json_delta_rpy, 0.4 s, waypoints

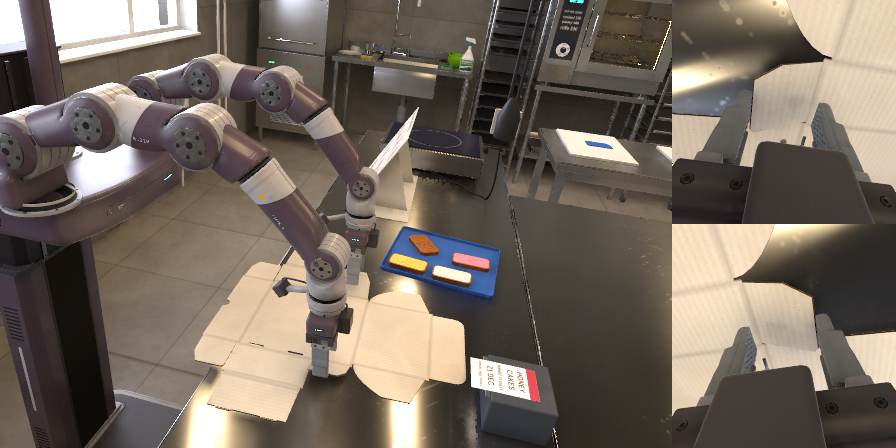R 593 -156 47, 4 7 -100, 2 -100 -7, 58. L 586 148 46, 4 -7 -100, 2 -100 7, 58. Base. Camera 725 -863 691, -17 87 -46, 97 24 9

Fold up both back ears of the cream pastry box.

{"right": {"position": {"x": 1.2, "y": -11.4, "z": -32.3}, "rotation": {"roll": -0.3, "pitch": 3.0, "yaw": 0.0}, "grip": 0.78}, "left": {"position": {"x": 0.4, "y": 11.8, "z": -31.8}, "rotation": {"roll": 0.4, "pitch": 2.5, "yaw": 0.0}, "grip": 0.73}}
